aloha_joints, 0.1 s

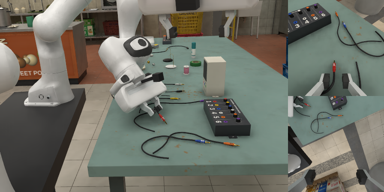R joints -64 -33 50 130 33 71 91, 527 -383 336, 11 9 -99, 87 -49 5, 80. L joints -20 51 61 126 -140 32 -76, 476 -64 44, 54 -48 -69, -67 -74 0, 24. Camera 405 -872 407, 4 93 -36, 100 -6 -4
[-0.357, 0.890, 1.060, 2.207, -2.447, 0.560, -1.328, 0.30, -1.124, -0.573, 0.878, 2.260, 0.584, 1.244, 1.585, 1.00]

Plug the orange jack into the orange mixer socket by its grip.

[-0.358, 0.834, 1.081, 2.205, -2.350, 0.541, -1.350, 0.30, -1.124, -0.574, 0.878, 2.261, 0.584, 1.244, 1.585, 1.00]
